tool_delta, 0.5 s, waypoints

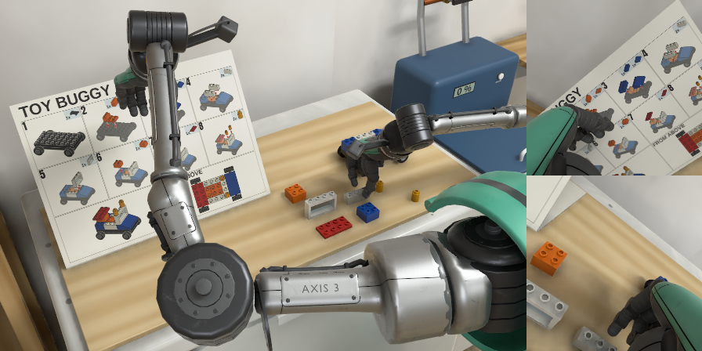R 175 715 886, -2 100 -1, -43 0 90, 13, tips 15 27 124, 15 67 126, 6 44 74, -10 40 66, -22 39 60. L -173 475 757, 0 100 0, 47 0 -88, 96, tips 15 12 123, 21 -106 124, 4 -106 125, -13 -107 122, -28 -104 102. Base. Camera 759, -2 61 79, 100 3 0

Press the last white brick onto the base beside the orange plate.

R500501508500500501496t500504501i500494500m500500500r500500499l500500500 L500500500500500500500 B500500500
